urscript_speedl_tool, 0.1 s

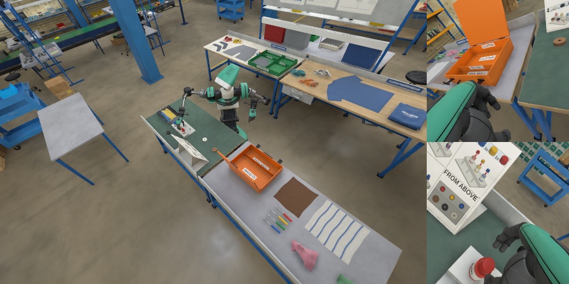R -560 1521 1488, 7 100 -7, -60 -1 -80, 46, tips 15 16 124, 24 77 125, 7 77 125, -10 41 66, -21 39 59. L 242 1473 1468, -19 98 -7, 13 9 99, 23, tips 15 -21 124, 15 -73 125, 6 -43 74, -10 -40 66, -21 -39 60. Base. Camera 1656, -9 78 62, 99 12 0

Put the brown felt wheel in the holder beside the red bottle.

speedl(in_tool([0.036, -0.003, -0.016, 0.02, -0.08, -0.09]), a=5) # right
rq_move(98) # right
set_thumb([0.000, -0.055, 0.000]) # right
set_index([0.000, 0.059, 0.000]) # right
set_middle([0.000, 0.055, 0.000]) # right
set_ring([0.000, 0.000, 0.000]) # right
set_little([0.000, 0.000, 0.000]) # right
speedl(in_tool([0.000, 0.000, 0.000, 0.00, 0.00, 0.00]), a=5) # left
rq_move(196) # left
set_thumb([0.000, 0.000, 0.000]) # left
set_index([0.000, 0.000, 0.000]) # left
set_middle([0.000, 0.000, 0.000]) # left
set_ring([0.000, 0.000, 0.000]) # left
set_little([0.000, 0.000, 0.000]) # left
set_base([0.000, 0.000, 0.00])
